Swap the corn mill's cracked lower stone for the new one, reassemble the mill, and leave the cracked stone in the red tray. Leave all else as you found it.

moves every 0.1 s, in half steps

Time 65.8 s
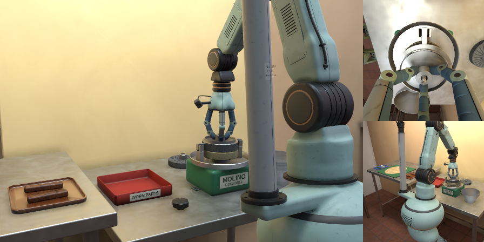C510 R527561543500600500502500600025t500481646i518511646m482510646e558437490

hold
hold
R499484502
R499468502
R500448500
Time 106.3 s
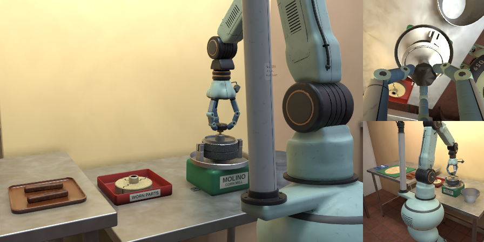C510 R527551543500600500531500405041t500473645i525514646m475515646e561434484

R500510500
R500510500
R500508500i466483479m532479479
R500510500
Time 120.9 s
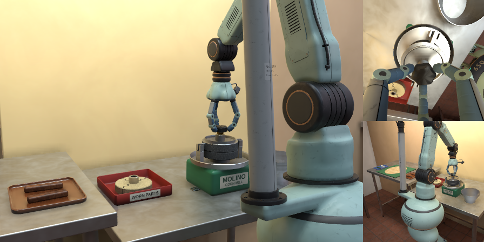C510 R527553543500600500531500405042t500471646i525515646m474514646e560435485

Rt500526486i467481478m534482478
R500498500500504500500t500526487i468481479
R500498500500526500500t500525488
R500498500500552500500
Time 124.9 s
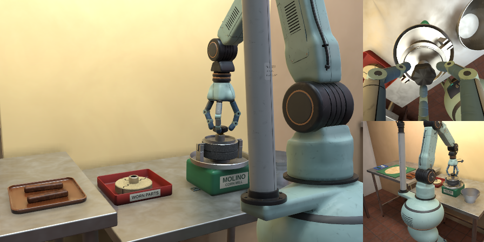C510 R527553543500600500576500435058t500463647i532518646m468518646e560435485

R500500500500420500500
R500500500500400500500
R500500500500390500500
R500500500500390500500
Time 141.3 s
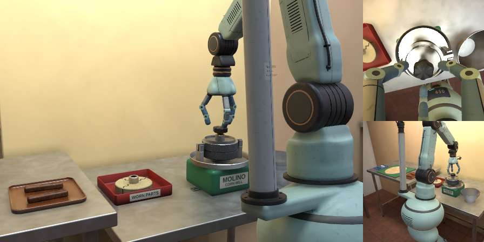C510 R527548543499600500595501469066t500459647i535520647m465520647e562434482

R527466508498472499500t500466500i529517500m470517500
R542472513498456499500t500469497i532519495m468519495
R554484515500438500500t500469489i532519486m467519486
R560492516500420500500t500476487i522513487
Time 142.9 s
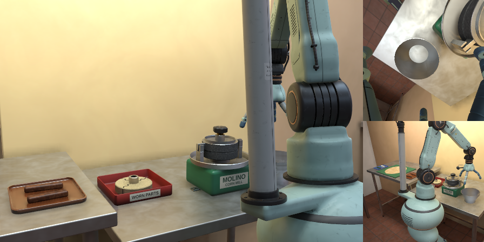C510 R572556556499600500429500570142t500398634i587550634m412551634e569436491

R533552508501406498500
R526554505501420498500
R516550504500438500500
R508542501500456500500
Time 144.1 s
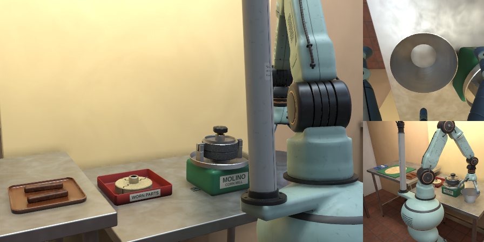C510 R578574557500600499400500504142t500398634i587550634m412551634e571442506

R498544499t500507505i494497505m506497505
R500538500t500513509i489494509m511494509
R500526500t500512509i490494509
R500512500t500511507i490494508m511493508
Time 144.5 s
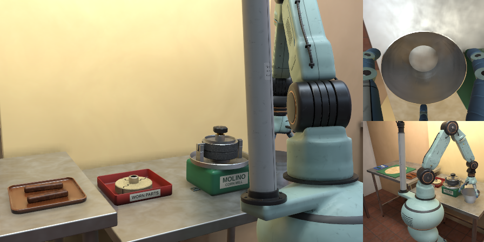C510 R578582557500600499400500504142t500409642i579546641m421546641e571446512

Rt500510505i489493505m511493506
Rt500507502i497498501m511494503
Rt500502500i489493505m508496503
Rt500514504i472484509m523487507
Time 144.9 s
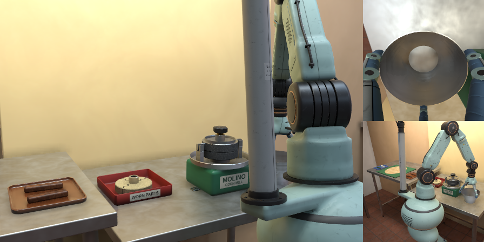C510 R578583557500600499400500504142t500414644i576543643m427543644e571446512

Rt500527507i455475509m538477508
Rt500531507i452474507m543476507
Rt500531507
Ri454474506
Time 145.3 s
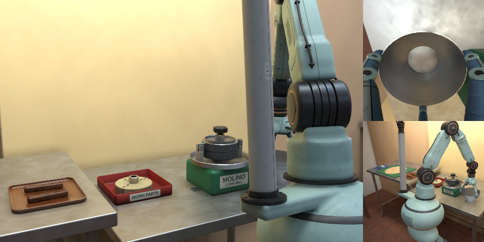C510 R578583557500600499400500504142t500415644i573542645m427541644e571446512

Rm544477506
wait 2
R501490498
R501476498
R500452500
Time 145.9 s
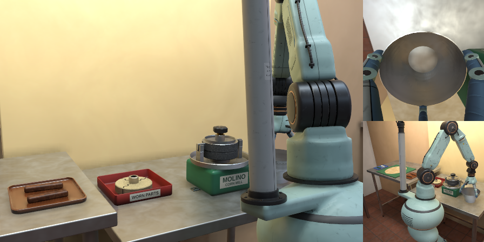C510 R578580557500600499400500504142t500415644i573542645m427541644e571445510

R497430501
R494416500
R490410498i455473506
R486408497
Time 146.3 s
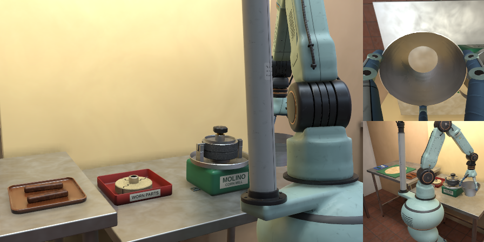C510 R577563557500600500400500504142t500415644i573542645m427541644e570438497

R482410496
R475410493
R467412492500500500500
R457418489
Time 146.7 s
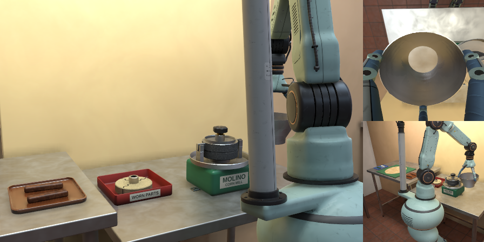C510 R573547556500600500400500504142t500415644i573542645m427541644e569433483

R449424488
R440432484
R432442482
R425456479
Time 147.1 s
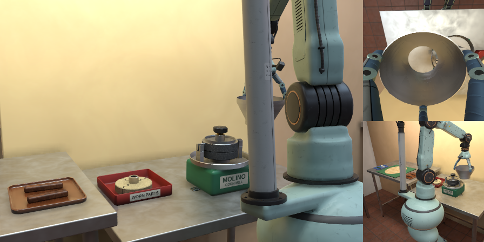C510 R559530552500600500400500504142t500415644i573542645m427541644e568431473

R418468479i456474507m544477507
R415482477
R410494478
R413506477
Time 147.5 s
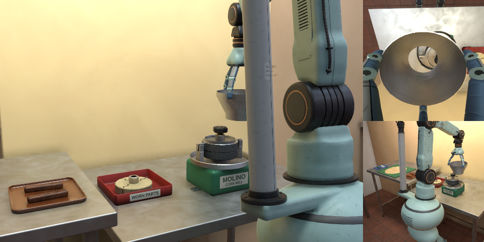C510 R541525547501600500400501504142t500415644i574542645m427541644e568431471

R421516478
R440524483
R461530490
R482540496
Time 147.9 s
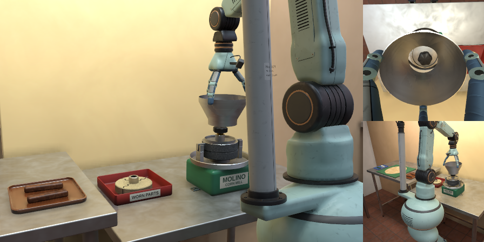C510 R527530543500600500400500504142t500415644i574542645m427541644e566432474

R496550499
R500544500
R500528500
R501512498
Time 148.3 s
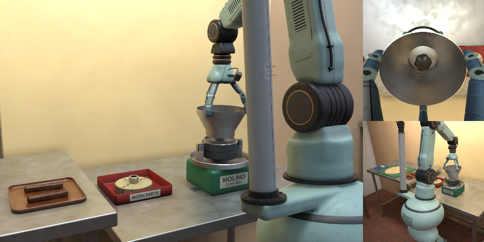C510 R527539543500600499400500504142t500415644i574542645m427541644e564433478

R503502499t500532507i456474507m543476507
hold
hold
hold
R497500501
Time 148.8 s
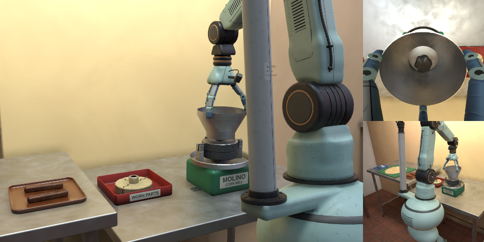C510 R527540543500600499400500504142t500415644i574542645m427541644e564433478

hold
R497502501
R499504502
R500506500
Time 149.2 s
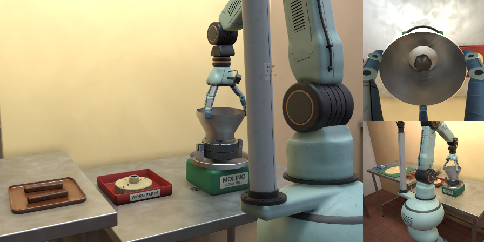C510 R526541543500600500400500504142t500415644i574542645m427541644e564433479

R501506498
R501508498
R500508500
R500508500
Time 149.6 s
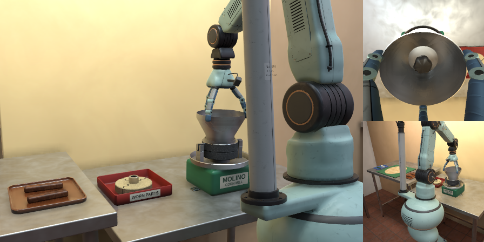C510 R526543543500600499400500504142t500415644i574542645m427541644e563433480

R500508500
R500498500i457474507m543476507
hold
hold
hold
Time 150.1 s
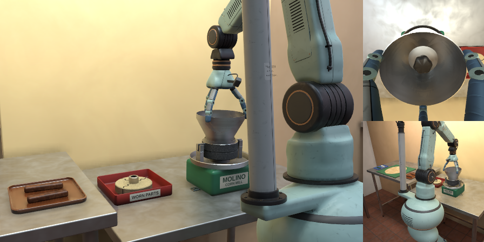C510 R526543543500600499400500504142t500415644i574542645m427541644e563433480

hold
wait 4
R501500498t500521506i473483507m528484507
Rt500505502i494496503m506496503
Rt500499500i501501499m499501500
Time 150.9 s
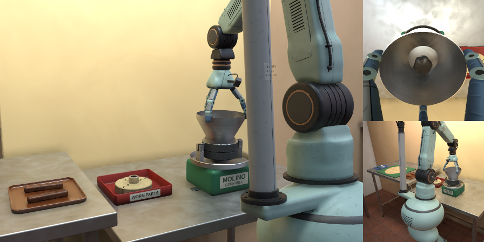C510 R526543543500600499400500504142t500413644i575542644m426542644e563433480

R500500500t500497499i502502498m497501499
Rt500494497i505503497m494503497
Rt500490493i510506491m491506493
Rt500494495i508505493m494505495
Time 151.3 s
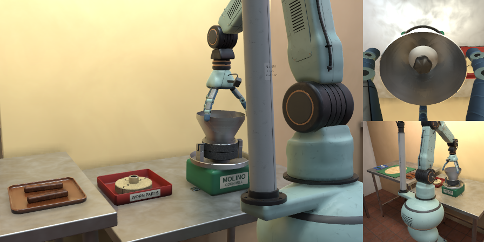C510 R526543543500600499400500504142t500405639i582547639m418546640e563433480

Rt500499499i502502499m498502498
Ri498499502
hold
R500496500t500495496i503502497m496503496
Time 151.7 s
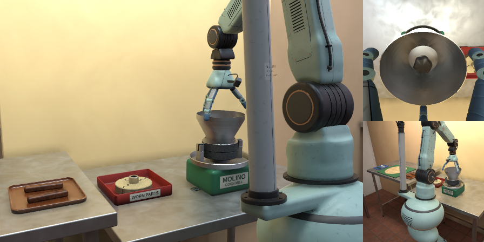C510 R526543543500600499400500504142t500405639i582547639m418547639e563433480

R500486500
R500470500
R501446498i502501498
R505426491
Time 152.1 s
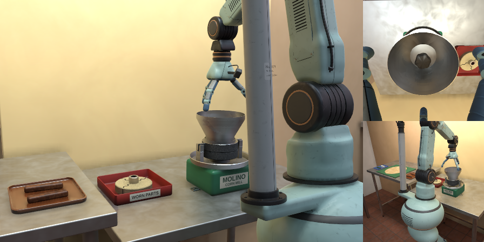C510 R526536543500600500400500504142t500400635i586550635m414550635e565432477

R516420474
R525426456
R531444445
R531462443
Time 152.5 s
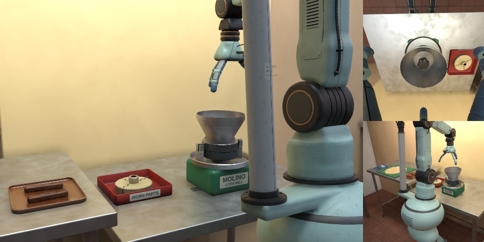C510 R531521534499600500400499504142t500400635i587550635m414550635e573430463

R524480458
R515492476
R508498490
hold
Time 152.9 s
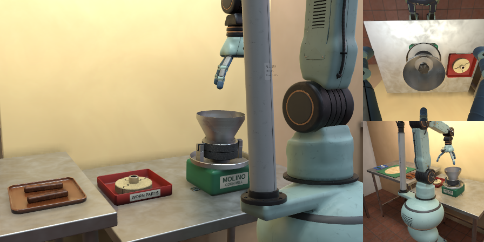C510 R535518528500600500400500504142t500400635i587550635m413550635e577430456

hold
R498500499
hold
R500500500
hold
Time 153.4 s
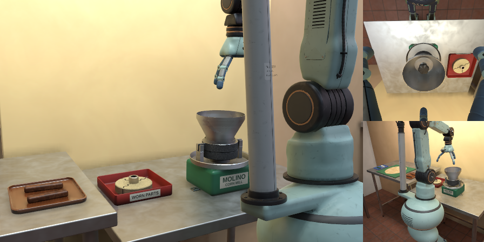C510 R535518528500600499400500504142t500400635i587550635m413550635e577430456

hold
hold
hold
hold
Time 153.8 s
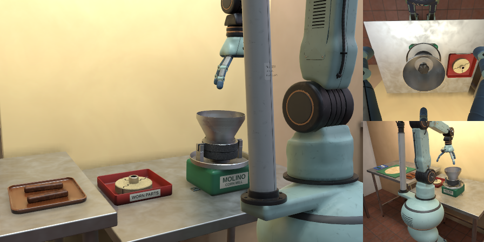C510 R535518528500600499400500504142t500400635i587550635m413550635e577430456

hold
hold
hold
hold
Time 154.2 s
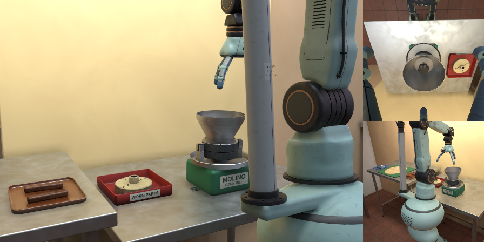C510 R535518528500600499400500504142t500400635i587550635m414550635e577430456

done
